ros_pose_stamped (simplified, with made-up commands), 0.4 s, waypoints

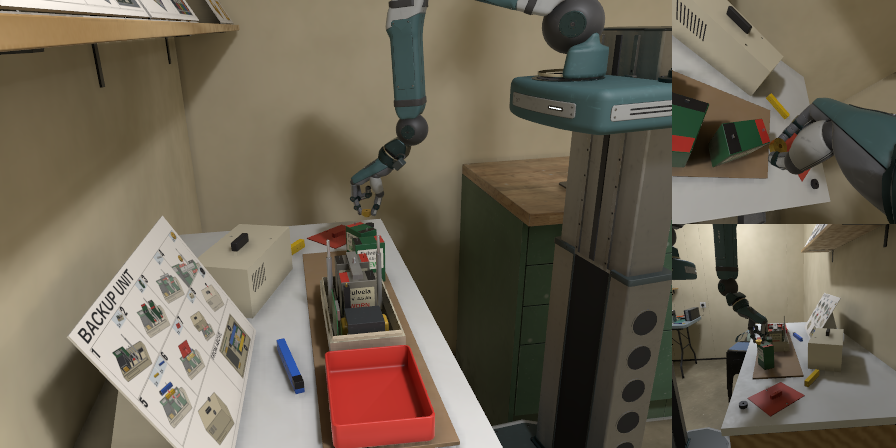R 426 -248 139, 0 -1 -100, 82 -57 0, 9, tips 15 30 124, 15 64 125, 7 45 63. Camera 785 1007 587, -20 -92 -35, -97 23 -5
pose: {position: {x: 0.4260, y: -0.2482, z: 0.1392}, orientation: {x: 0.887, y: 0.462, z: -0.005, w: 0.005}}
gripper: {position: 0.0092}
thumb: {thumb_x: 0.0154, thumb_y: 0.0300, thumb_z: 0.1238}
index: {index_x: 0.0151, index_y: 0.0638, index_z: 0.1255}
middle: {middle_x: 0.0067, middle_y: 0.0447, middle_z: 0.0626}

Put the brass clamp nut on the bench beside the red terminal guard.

pose: {position: {x: 0.3890, y: -0.3401, z: 0.0670}, orientation: {x: 0.928, y: 0.373, z: -0.007, w: 0.005}}
gripper: {position: 0.0000}
thumb: {thumb_x: 0.0162, thumb_y: 0.0424, thumb_z: 0.1203}
index: {index_x: 0.0170, index_y: 0.0503, index_z: 0.1216}
